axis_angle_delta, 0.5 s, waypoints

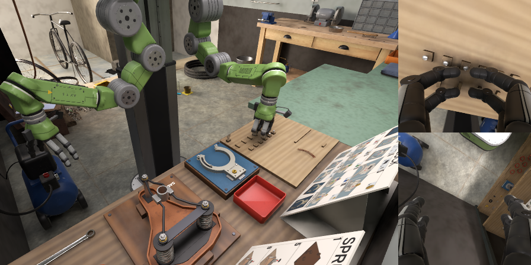R 69 -525 845, 0 0 -100, 87 50 0, 126, tips 18 -74 147, 18 74 147, -18 74 147, -18 -74 147. L 482 139 830, 0 0 -100, 24 -97 0, 13, tips 19 15 131, 18 -14 131, -18 -15 131, -18 14 130. Base. Camera 838 -564 1365, -59 57 -58, 69 72 1

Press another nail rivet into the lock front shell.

right position: 0.0 0.0 0.0
left position: 0.1 0.0 -0.6; rotation: -0.19 -0.93 0.31 0.1; gripper: 1.3; thumb: 0.0 0.0 0.0; index: 0.0 -0.1 0.0; middle: 0.0 0.0 0.0; ring: 0.0 0.0 0.0
base: 0.0 0.0 0.0
